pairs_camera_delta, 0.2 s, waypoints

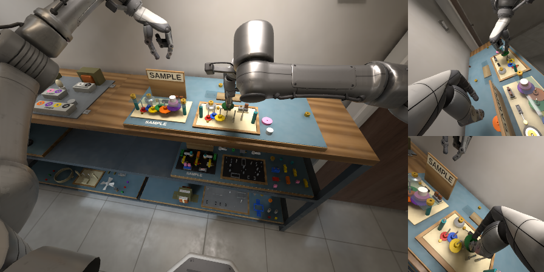R 80 -115 555, 0 68 74, -1 -74 68, 0, tips 17 39 134, 17 61 135, 7 49 68, -11 46 60. L -155 -301 623, 0 68 73, -99 9 -8, 11, tips 15 -31 134, 17 -71 135, 7 -47 80, -11 -43 71. Base. Camera 1297, 0 -68 -74

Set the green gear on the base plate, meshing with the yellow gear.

R: position x=-1 y=+0 z=+0 rotation rx=-0.1 ry=-0.1 rz=+0.0 thumb thumb_x=+0 thumb_y=+14 thumb_z=-4 index index_x=+2 index_y=-12 index_z=-4 middle middle_x=+0 middle_y=-1 middle_z=+0 ring ring_x=+0 ring_y=-1 ring_z=+0 | L: position x=-14 y=-1 z=+22 rotation rx=+0.5 ry=+5.2 rz=+6.4 grip=+1 thumb thumb_x=+0 thumb_y=+0 thumb_z=+0 index index_x=+0 index_y=+0 index_z=+0 middle middle_x=+0 middle_y=+0 middle_z=-1 ring ring_x=+0 ring_y=+0 ring_z=-1 | base forward=+0 left=+0 turn_left=+0.0
